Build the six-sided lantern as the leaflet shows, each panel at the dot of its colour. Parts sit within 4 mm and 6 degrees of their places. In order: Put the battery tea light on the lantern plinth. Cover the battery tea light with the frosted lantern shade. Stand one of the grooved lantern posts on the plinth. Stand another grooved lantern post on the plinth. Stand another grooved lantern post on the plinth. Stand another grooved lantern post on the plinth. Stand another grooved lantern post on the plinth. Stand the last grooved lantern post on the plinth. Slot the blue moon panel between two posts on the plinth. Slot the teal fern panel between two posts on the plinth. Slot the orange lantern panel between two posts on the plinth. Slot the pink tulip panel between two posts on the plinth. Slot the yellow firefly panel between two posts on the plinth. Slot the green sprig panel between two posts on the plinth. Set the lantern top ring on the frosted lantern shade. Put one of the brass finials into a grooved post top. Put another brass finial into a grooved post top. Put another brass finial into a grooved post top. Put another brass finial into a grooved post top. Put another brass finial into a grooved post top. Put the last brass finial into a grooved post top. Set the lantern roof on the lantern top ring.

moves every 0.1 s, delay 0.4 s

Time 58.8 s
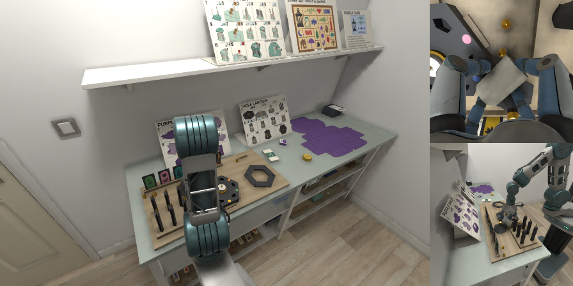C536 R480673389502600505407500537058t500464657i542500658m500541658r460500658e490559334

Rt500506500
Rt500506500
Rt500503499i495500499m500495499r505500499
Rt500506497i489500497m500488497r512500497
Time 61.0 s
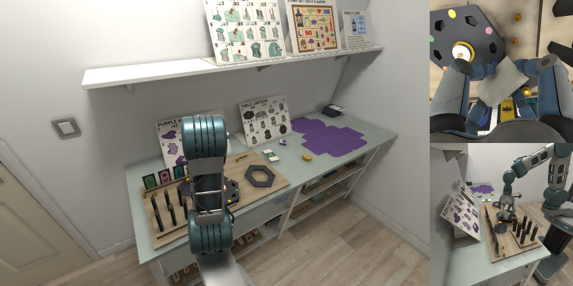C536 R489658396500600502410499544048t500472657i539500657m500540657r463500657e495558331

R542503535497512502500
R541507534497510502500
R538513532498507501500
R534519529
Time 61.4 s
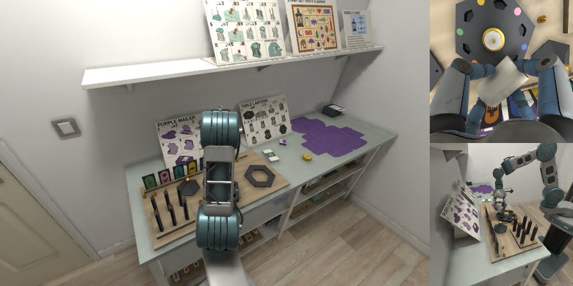C536 R506657411496600496420499560048t500472657i539500657m500540657r463500657e504563345

R524525521501501500500
R514527513
R505525506
R501519502
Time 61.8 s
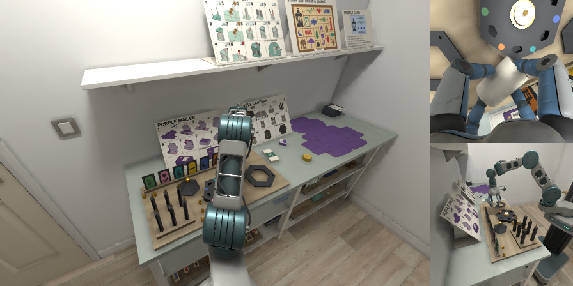C536 R523661425493599492428501569048t500472657i539500657m500540657r463500657e516573360

R500510500
R499503500
hold
Rm501484495r512500497
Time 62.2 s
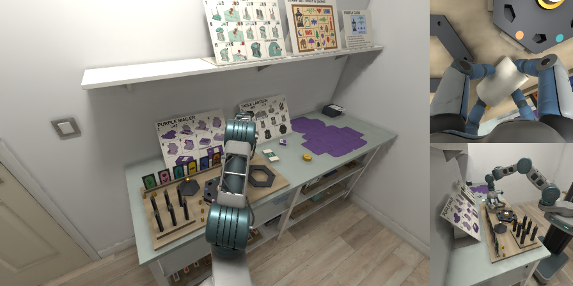C536 R528672429493599492428501569048t500472657i539500657m500540657r463500657e521582368

R500500500
R500502500
R500504500
R500506500m501484495
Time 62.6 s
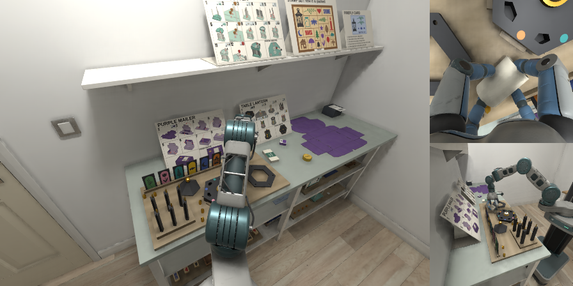C536 R528673429493600493428500569048t500472657i539500657m500539657r463500657e521582368

R500506500m501484495
Rm501484495
R500500500m501484495
Rm501484495
Rm501484495
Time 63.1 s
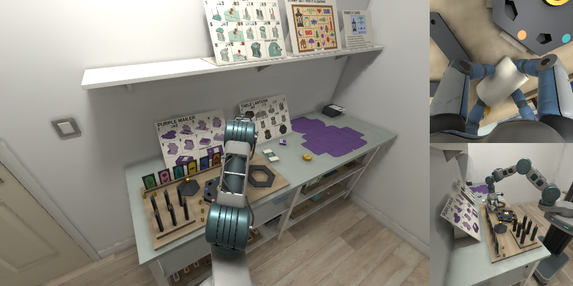C536 R528675429493600493428500570048t500472657i539500657m500539657r463500657e521582369

Rm501484495
Rm501484495
Rm501484495
Rt500508497i487500496m501485496r511500497
Rt500504498i494500498m501493498r505500498
R500501500t500499500i501500500m500501500r499500500
Rt500498500i502500500m500503500r498500500
R500500500t500496500i504500500m500504500r496500500
Rt500482500i512500500m500512500r489500500
R500500500t500469500i524500500m500522500r476500500
Rt500476500i517500500m500516500r482500500
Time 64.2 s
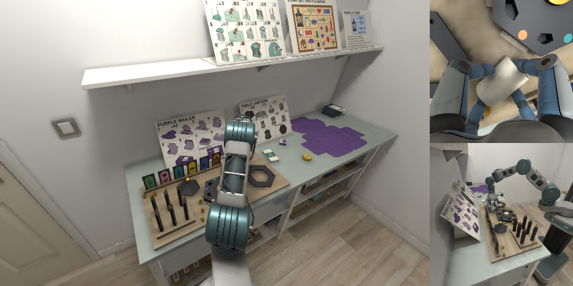C536 R528675430493600493428500569049t500472657i540500657m500540657r462500657e521583369

Ri507500500m500507500r490500500
Rt500498500r499500500
hold
hold
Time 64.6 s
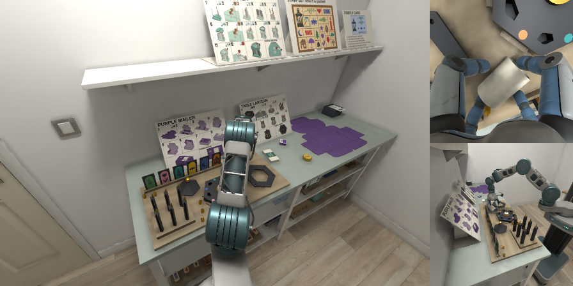C536 R528676430493600493428500569077t500455657i551500657m500551657r452500657e521583369

hold
hold
hold
hold
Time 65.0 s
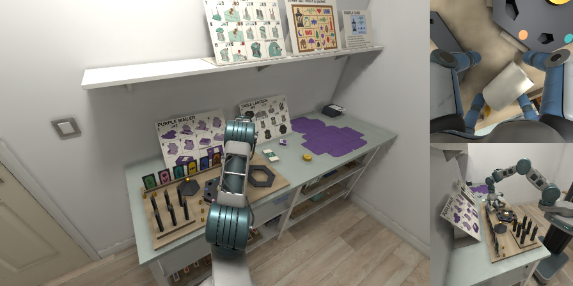C536 R528676430493600493428500569097t500442657i558500657m500558657r442500657e521582369

hold
hold
hold
hold
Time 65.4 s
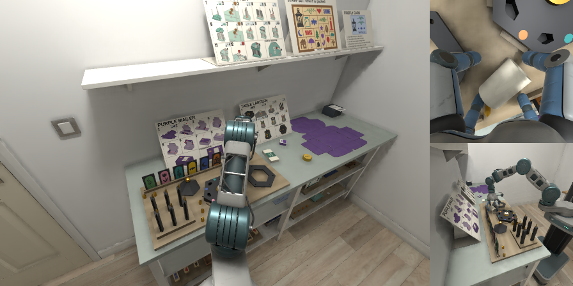C536 R528676430493600493428500569096t500443657i558500657m500558657r443500657e521582369

hold
hold
hold
R500491500
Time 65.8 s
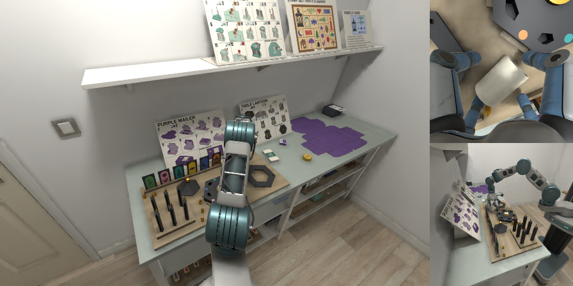C536 R528676430493600493428500569096t500443657i558500657m500558657r443500657e521582369

R500483500
R500478499502502498500
R499478499504505496500
R496482497508510492500
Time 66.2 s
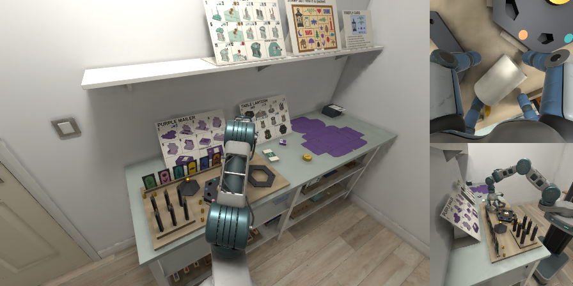C536 R528675429493600493428500569096t500443657i558500657m500558657r443500657e521582369

R494488495512514489500
R492492492516517486500
R491494490519519485500
R490496489521520486500
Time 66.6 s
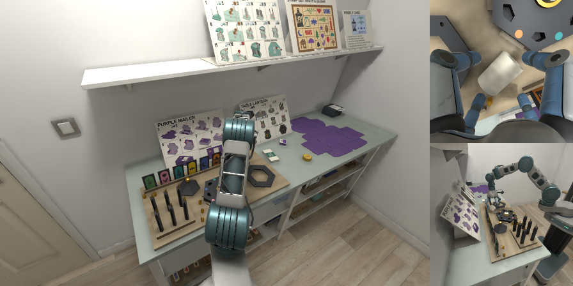C536 R528666429497600498432500573096t500443657i558500657m500558657r443500657e517575363

R490497489523519487500
R490498489524518488500
R490498489524518489500
R490499490524516491500
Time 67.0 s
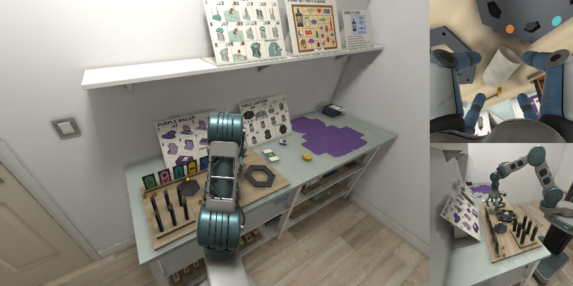C536 R526663427518596520452491587096t500443657i558500657m500558657r443500657e503565350

R491499492523513493500
R495500495518510495500
R498503499513507496500
R503507504
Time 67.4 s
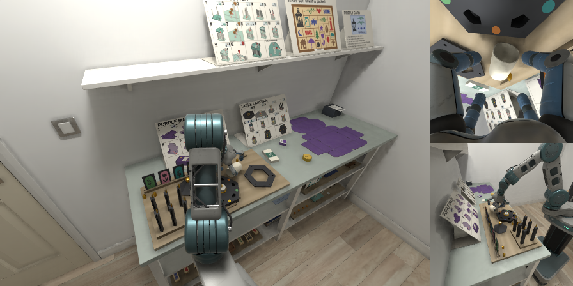C536 R522662423541581543473466590096t500443657i558500657m500558657r443500657e489563342

R506509506502501499500
R505506505
hold
hold
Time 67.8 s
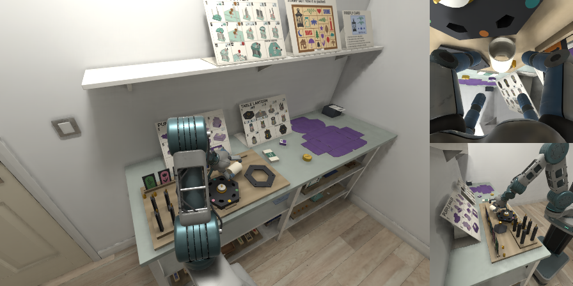C536 R521662422551567554481448583096t500443657i558500657m500558657r443500657e483565343

hold
R504505504
R508509507
R510512510
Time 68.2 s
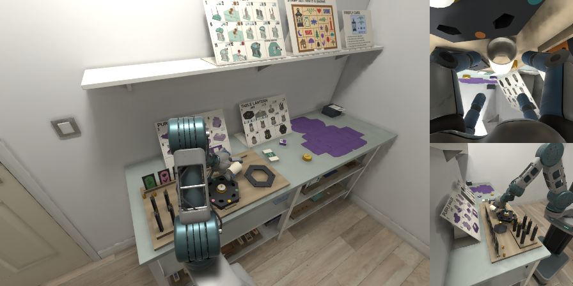C536 R522664424552565554481447582096t500443657i558500657m500558657r443500657e483567346

R510512510
R508510508
R506507506
R504504503
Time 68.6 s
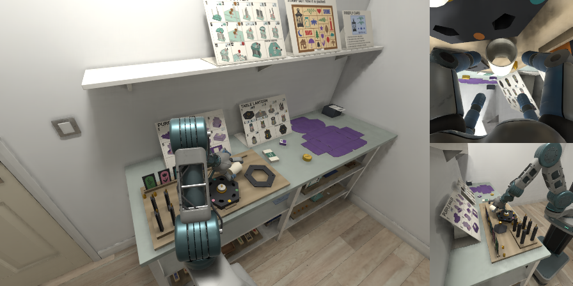C536 R524666425552566554481447582096t500443657i558500657m500558657r443500657e484568348

hold
hold
R499500500
Rt500506500i494500500m500494500r506500500
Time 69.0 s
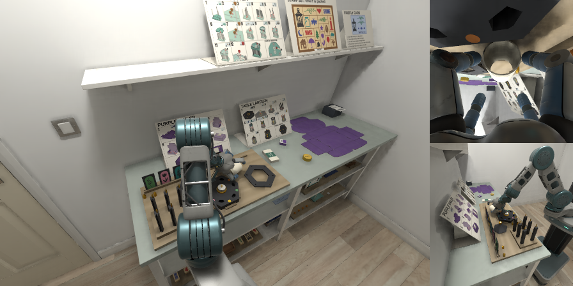C536 R527670429552566554481447583096t500443657i558500657m500558657r443500657e486571353

Rt500501500i498500500m500498500r502500500
Rt500505500i492500500m500492500r508500500
Rt500505500i495500500m500495500r505500500
Rt500505500i495500500m500495500r505500500
Rt500505500i495500500m500495500r505500500
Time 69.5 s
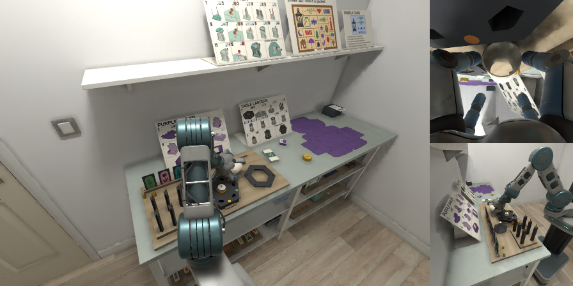C536 R528671429552566554481447582092t500445657i556500657m500556657r445500658e487572354

Rt500502499i495500499r505500499
Rt500506499i489500498m500490498r510500498
Rt500510498i483500496m500485496r514500496
Ri484500497m500487497r512500497
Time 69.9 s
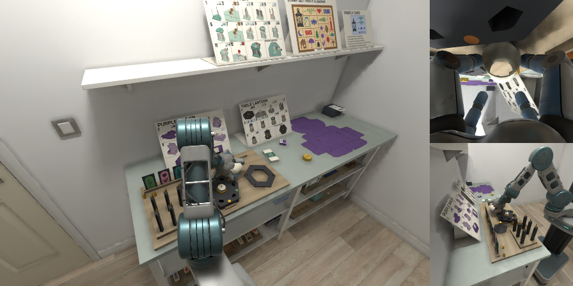C536 R528671429552566554481447582083t500449657i551500658m500551657r450500658e487572354

Rt500512498i483500497m500489498r511500498
Rm500495499r505500499
Rt500510499i487500498m500500501r500500501
Rt500507499i490500498m500506501r495500501
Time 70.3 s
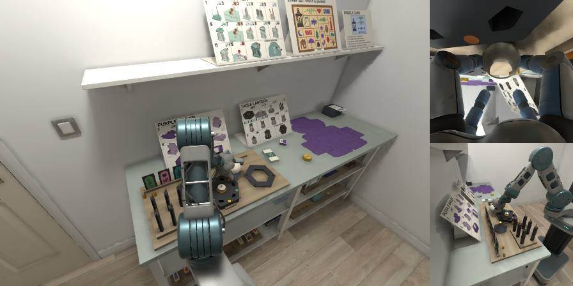C536 R528671429552566554481447582070t500450657i548500657m500539655r461500655e487572354

Rt500505500i492500499m500508502r492500502
Rt500504500i494500499m500509502r492500502
Rt500503500i495500500m500507502r493500502
R500499500t500504499i495500499m500504501
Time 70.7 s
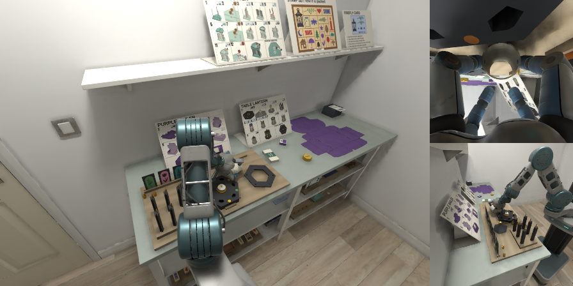C536 R528671429552566554481447582063t500451657i548500657m500533654r468500654e487572354

R500492500t500507499i491500499m500499500r501500500
R500485500t500509499i488500498m500494499r505500499
R500480500t500509498i486500497m500493498r507500498
R500478500500501501500i487500498m500495499r505500499
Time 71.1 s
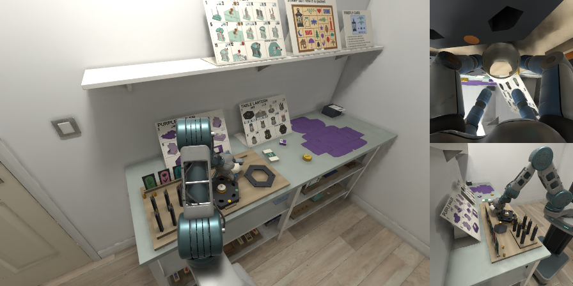C536 R528671429552566554481447582073t500450658i549500657m500541656r460500656e487572354

R499475497503504506500t500506499i490500498m500501500r499500500
R499473493506507513500t500504500i493500499m500505501r496500501
R498476488508511519500t500503500i494500499m500506501r494500501
R496481485510513523500t500503500i495500499m500506501r494500501
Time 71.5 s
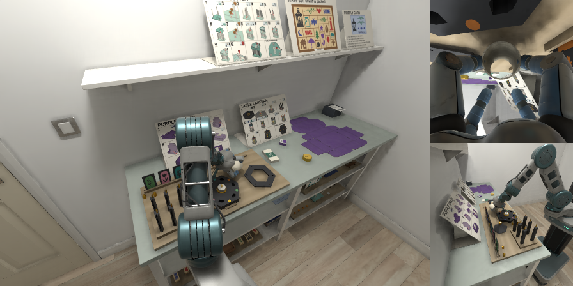C536 R528664429552566554481447582067t500451657i549500658m500538656r463500656e487567348

R495486483510515525500
R495488480509516526500t500507499i491500499m500498500r502500500
R495490479508516527500t500510498i486500497m500492498r508500498
R494491479507516527500t500512497i483500496m500489497r511500497
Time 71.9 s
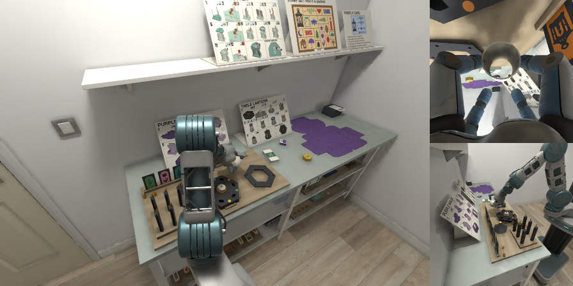C536 R527655426546570555499439579071t500450658i549500658m500541656r461500656e490562339

R494491479505517527500t500510498i485500497m500493498r507500498
R494491479504517527500t500507499i489500498m500501500r499500500
R495492479504518527500t500505500i492500499m500506502r494500502
R495492479503518527500t500504499i494500499m500508502r492500502
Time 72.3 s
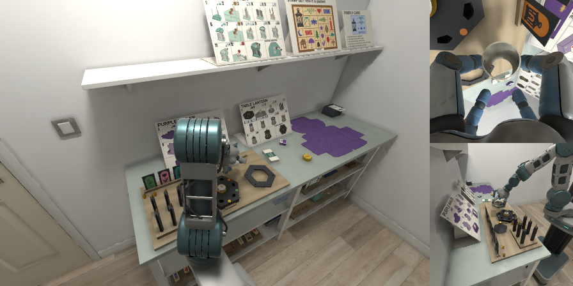C536 R524650418532576557539435565071t500451658i549500658m500541656r460500656e493557325

R494492478502518526500t500503500i495500500m500507502r493500502
R494492478501517526500i496500499m500505501r495500501
R494493478499518527500t500504499i494500499m500502500r498500500e491502491
R495495479498518527500t500507499i489500498m500496499r504500499e487500500
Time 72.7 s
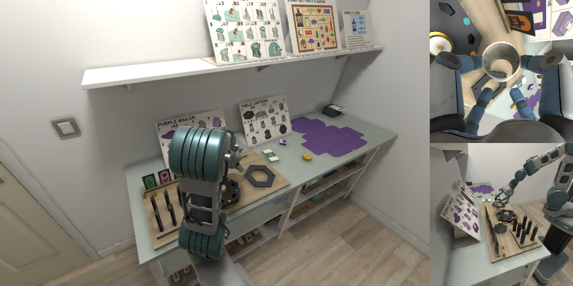C536 R520646409515581557576453546067t500451657i549500658m500537655r464500655e494556313

R494498479498518527500t500508499i488500498m500494499r506500499e488499506
R494501478497518527500t500509498i485500497m500492498r508500498e494499509
R495508481496517526500i487500497m500495499r505500499e503498513
R496515485495515524500t500506499i490500498m500501500r499500500e513498517
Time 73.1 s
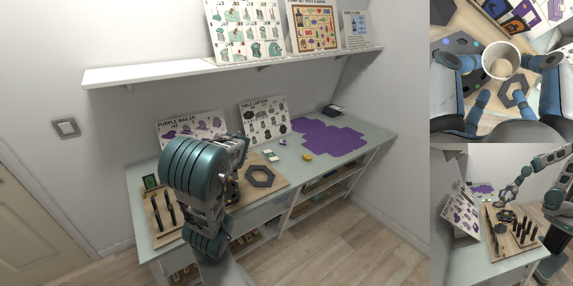C536 R517643400499582557597486522074t500450658i549500658m500543657r457500657e491557305

R498523490495512520500t500504499i492500498m500505501r495500501e521499518
R499527494496509514500t500503500i494500499m500507502r493500502e523501516
R500525497498505507500i495500499m500506501r494500501e519503512
R500519499t500505499i493500499m500502500r498500500e512504507
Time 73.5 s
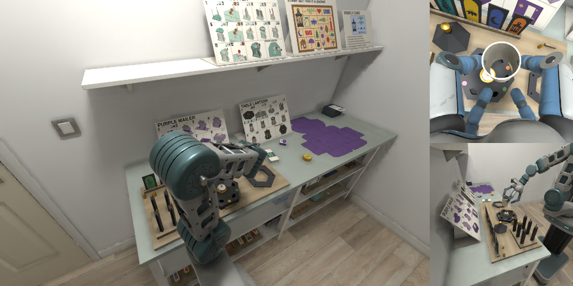C536 R514643391483580557597524496066t500451657i549500658m500537655r464500655e488556308

R500510499t500508498i490500498m500497499r503500499
Rt500510498i486500497m500492498r508500498
Rt500510498i484500497m500491498r509500498
Ri485500497m500494499r506500499
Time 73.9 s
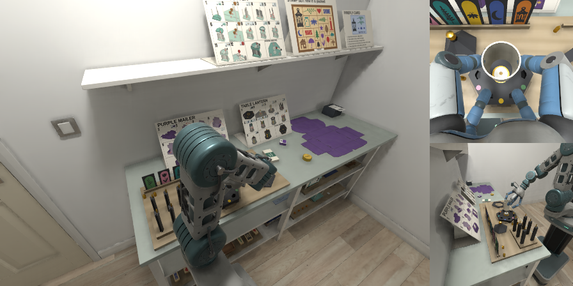C536 R513653388473578556588544481073t500450658i549500657m500542657r459500657e496556314

R500501500t500507499i489500498m500501500r499500500
R500505500499500500500t500505500i492500499m500506502r494500502
R499510501t500504500i494500499m500508502r492500502
R499512501499500500500t500503500i495500500m500507502r493500502
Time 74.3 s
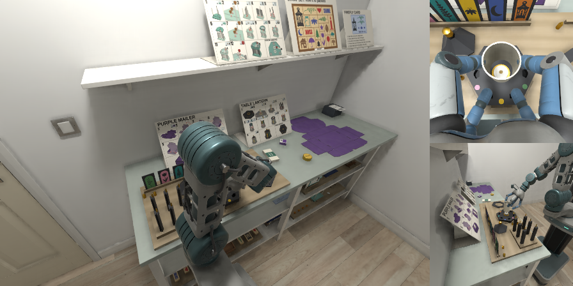C536 R513655388473578556588543481065t500451657i549500657m500536655r465500655e498556315

R499513500i496500500m500505501r495500501
R500512500499500500500t500504499i494500499m500502500r498500500
R500510500t500506499i490500498m500497499r503500499e504504505
R501506500t500508498i487500497m500494498r506500498e501503502
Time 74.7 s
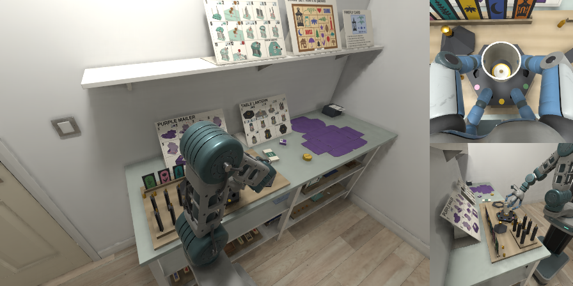C536 R513657388473579555588543481070t500451657i549500657m500539656r461500656e499556316

Rt500509498i486500497m500492498r508500498
Rm500495499r505500499
Rt500507499i488500498m500499500r501500500
R499500500t500505500i492500499m500504501r496500501
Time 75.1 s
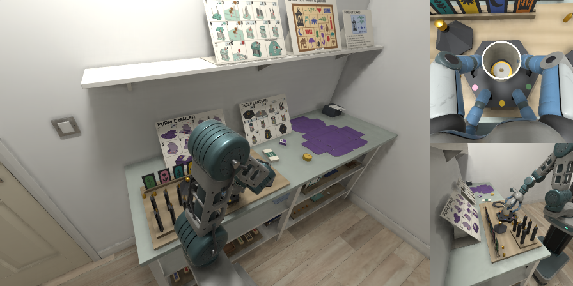C536 R513662388473580554588543480073t500451657i549500658m500543657r458500657e502558319

R500502500t500503500i494500499m500506502r494500502
R500505501t500503500i495500500m500507502r493500502
R500506501i496500499
R500505500t500504499i494500499m500502500r498500500e501504501
